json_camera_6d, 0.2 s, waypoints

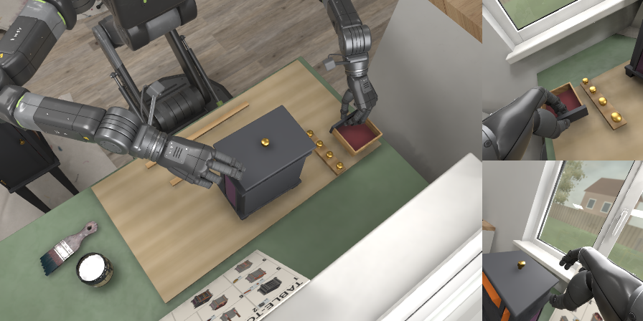R -33 15 877, 60 33 73, 71 20 -67, 60, tips 15 9 125, 24 84 125, 7 84 126, -10 40 66, -22 39 59. L 298 -118 1212, -22 55 81, -59 -73 34, 2, tips 15 -38 124, 22 -55 125, 8 -56 125, -10 -41 57, -21 -38 54. Base. Camera 1887, 1 -43 -90
{"right": {"position": [-0.033, 0.015, 0.877], "rotation": [0.364, -0.924, 0.117, 0.713, 0.195, -0.674], "gripper": 0.060, "thumb": [0.015, 0.009, 0.125], "index": [0.024, 0.084, 0.125], "middle": [0.007, 0.084, 0.126], "ring": [-0.010, 0.040, 0.066], "little": [-0.022, 0.039, 0.059]}, "left": {"position": [0.298, -0.118, 1.212], "rotation": [-0.776, 0.401, -0.487, -0.591, -0.733, 0.338], "gripper": 0.002, "thumb": [0.015, -0.038, 0.124], "index": [0.022, -0.055, 0.125], "middle": [0.008, -0.056, 0.125], "ring": [-0.010, -0.041, 0.057], "little": [-0.021, -0.038, 0.054]}, "base": [0.000, 0.000, 0.000]}

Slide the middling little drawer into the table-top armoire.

{"right": {"position": [-0.033, 0.015, 0.877], "rotation": [0.363, -0.924, 0.117, 0.711, 0.194, -0.676], "gripper": 0.060, "thumb": [0.014, 0.009, 0.125], "index": [0.024, 0.085, 0.125], "middle": [0.007, 0.084, 0.126], "ring": [-0.010, 0.040, 0.066], "little": [-0.021, 0.039, 0.059]}, "left": {"position": [0.296, -0.123, 1.203], "rotation": [-0.771, 0.406, -0.490, -0.598, -0.727, 0.338], "gripper": 0.000, "thumb": [0.019, -0.068, 0.109], "index": [0.020, -0.039, 0.118], "middle": [0.005, -0.042, 0.118], "ring": [-0.010, -0.041, 0.057], "little": [-0.020, -0.039, 0.054]}, "base": [0.000, 0.000, 0.000]}
